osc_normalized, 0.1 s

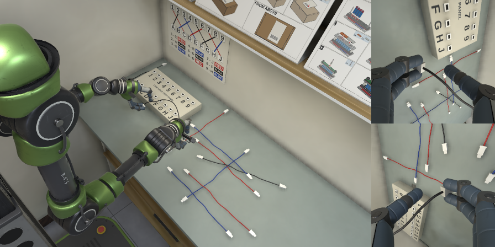R 547 -103 172, 47 16 -87, -82 -28 -50, 30, tips 0 -24 145, 12 23 146, -12 23 146. L 546 154 169, 48 -16 -86, 82 -26 50, 31, tips 0 25 145, 12 -23 147, -12 -23 147. Base. Camera 10 -735 1218, 43 49 -76, 76 -65 0

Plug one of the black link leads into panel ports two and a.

[0.000, 0.000, 0.000, 0.000, 0.000, 0.000, 0.53, 0.000, 0.000, 0.000, 0.000, 0.000, 0.000, 0.000, 0.000, 0.000, 0.000, 0.000, 0.000, 0.000, 0.000, 0.000, 0.50, 0.000, 0.000, 0.000, 0.000, 0.000, 0.000, 0.000, 0.000, 0.000, 0.000, 0.000, 0.000]
